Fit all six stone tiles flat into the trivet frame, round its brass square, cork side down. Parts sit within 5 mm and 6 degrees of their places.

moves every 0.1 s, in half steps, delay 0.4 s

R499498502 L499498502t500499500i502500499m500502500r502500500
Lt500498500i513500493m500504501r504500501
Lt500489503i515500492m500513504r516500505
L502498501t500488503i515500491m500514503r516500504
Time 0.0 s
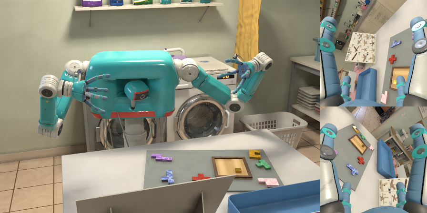C521 R448611581598518511512491401126t500427623i572500623m500572623r428500623e379660615 L579610632419518444447520582126t500573623i573500623m500427623r427500623e600661694

Lt500489503i512500492m500512503r516500504
Lt500492501i510500492m500508501r516500502
Lt500494500i508500493m500507500r516500501
Lt500495500r516500501
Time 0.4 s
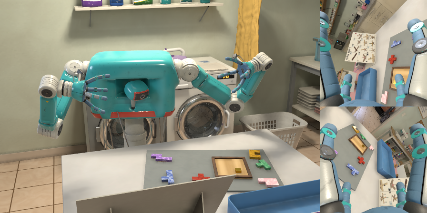C521 R447611581598518511512491401126t500427623i572500623m500572623r428500623e379660615 L579610632419518444447520582114t500564625i586500616m500437626r439500627e600661694

Lt500494500m500505500r516500500
Lt500493499i501500499m500505499r516500498
Lt500494499m500505499r516500498
Lt500494499m500505499r516500497
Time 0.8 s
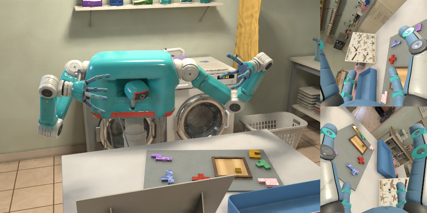C521 R447611581598518511512491401126t500427623i572500623m500572623r428500623e379660615 L579610632419518444447520582095t500555626i596500608m500447627r457500629e600661694

Lt500493498m500505498r515500495
Lt500493498m500505499r515500495
Lt500494498m500505498r515500494
Lt500497499m500504498r514500493
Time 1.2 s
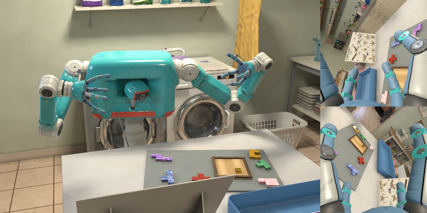C521 R447611581598518511512491401126t500427623i572500623m500572623r428500623e379660615 L579610632419518444447520582082t500547625i597500607m500453626r475500627e600661694

L499496502r514500492
Lr513500491
L500496503r512500491
Lr511500490
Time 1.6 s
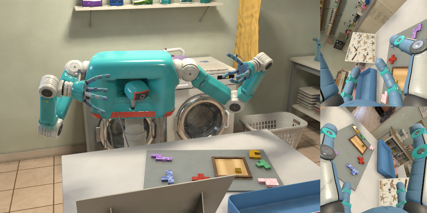C521 R447611581598518511512491401126t500427623i572500623m500572623r428500623e379660615 L579610632419518444447520582068t500540623i597500607m500459624r492500620e600661694

Lr511500489
R502496501 L499496502r510500489
R502486501e487486501 L499488502r508500490e496500482
R500472503e473466503 L499474502r505500491e493492465
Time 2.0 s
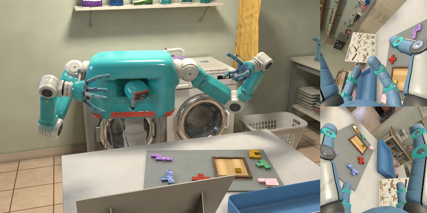C521 R447611581598518511512491401126t500427623i572500623m500572623r428500623e379660615 L579610632419518444447520582066t500540623i597500607m500460623r507500610e600660694

R499460502e470452503 L499460502r503500493e494478461
R499450502e474444501 L500448503r502500494e497466463
R499446502e480442500 L500446503r501500494e498460469
R499454502e485450504 L500454500r501500495e496464478
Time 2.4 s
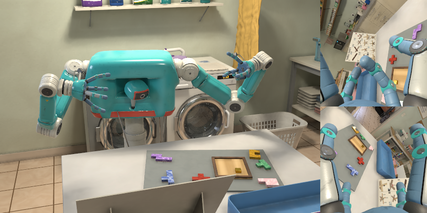C521 R448608581598518511512491401126t500427623i572500623m500572623r428500623e376656615 L579607632419518444447520582066t500540623i597500607m500460623r517500598e599659691

R500460500e489454505 L499460502r500500495e495466484
R500460500e489454505 L499458502r500500495e495466484
R499458502e488454503 L500458500r500500495e495464484
R499456502e488452503 L500456500r500500495e496462482
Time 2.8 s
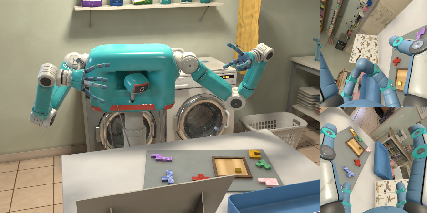C521 R448597581598518511513491401126t500427623i572500623m500572623r428500623e372644615 L579597633419518444447520582066t500540623i597500607m500460623r518500591e599651684

R500458500e488452503 L500458503r499500495e494464481
R502466501e488458506 L500466503r499500495e488470482
R500482503e489472509 L500480500r499500496e486482485
R499492502e491488506 L500492500e493494490
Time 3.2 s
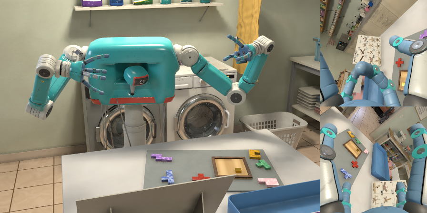C521 R447589581598518511512491401126t500427623i572500623m500572623r428500623e369634616 L579588632419518444447520582066t500540623i597500607m500460623r518500585e598643680

hold
hold
hold
hold
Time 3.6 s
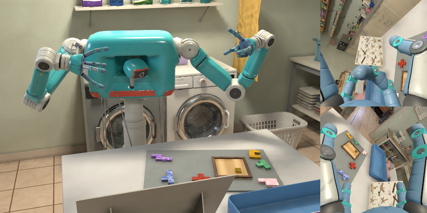C521 R448584581598518511512491401126t500427623i572500623m500572623r428500623e367628617 L579584632419518444447520582066t500540623i597500607m500460623r518500580e596639677

L499496502
L497494500502500504500
L496490499505502511500
L492486497507502517500
L490482493510504524500
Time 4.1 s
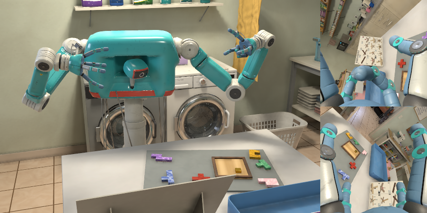C521 R447584581598518511512491401126t500427623i572500623m500572623r428500623e367627617 L579584632419518444447520582066t500540623i597500607m500460623r517500579e596639677

L489476492513506529500e496504505
L487472491516506536500e497506508
L488468489520508544500e495508506
L489464487525510550500e492508504
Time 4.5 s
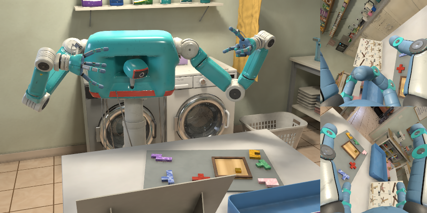C521 R447584581598518511512491401126t500427623i572500623m500572623r428500623e367627617 L578581631417511446447509584066t500540623i597500607m500460623r517500579e595640677

L492458484531514557500e492508504
L496458485534518562500e491510506
L504456481540522568500e490512507
L510456475543526573500e490512507
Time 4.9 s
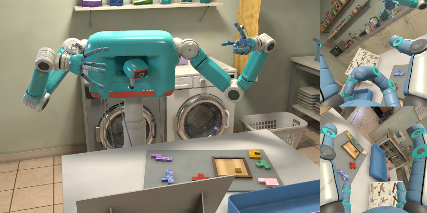C521 R448584581598518511512491401126t500427623i572500623m500572623r428500623e367628617 L575575629413495451452484586066t500540623i597500607m500460623r517500579e595641678

L518458471547530578500
L529462467552536582500
L539470459554540586500
L548480451556544593500
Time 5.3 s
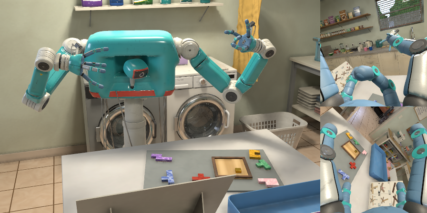C521 R447584581598518511512491401126t500427623i572500623m500572623r428500623e367627617 L575565625417462459488439579066t500540623i597500607m500460623r517500579e593643679

L557494442557550595500
L562510434558554601500
L565528426555554604500
L567548420553554607500e483514510
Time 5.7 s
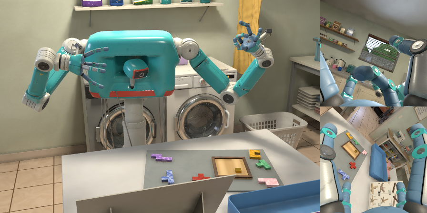C521 R448584581598518511512491401126t500427623i572500623m500572623r428500623e367627617 L584557616440432459553427543066t500540623i597500607m500460623r517500579e590645681

L565570416551554611500e484514508
L561590416550554615500e487512511
L553610420546548617500
L542626424543542618500
